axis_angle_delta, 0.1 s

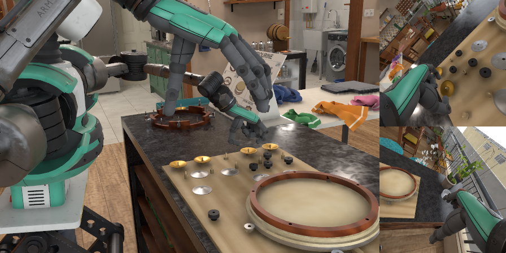R 302 -394 328, 5 -2 -100, 96 -29 5, 96, tips 15 -12 123, 21 106 124, 4 106 125, -13 107 122, -28 104 102. L 539 164 41, 0 0 -100, -100 6 0, 31, tips 16 -16 107, 16 -79 109, 6 -44 74, -10 -40 66, -21 -39 59. Base. Camera 193 -840 444, 16 94 -30, 98 -19 -6

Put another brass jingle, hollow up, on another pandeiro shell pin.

right position: 0.0 0.0 0.0
left position: 0.0 0.1 -1.5; rotation: -0.52 -0.84 0.15 0.1; gripper: 3.0; thumb: 0.0 0.0 0.0; index: 0.0 0.0 0.0; middle: 0.0 0.0 0.0; ring: 0.0 0.0 0.0; little: 0.0 0.0 0.0
base: 0.0 0.0 0.0
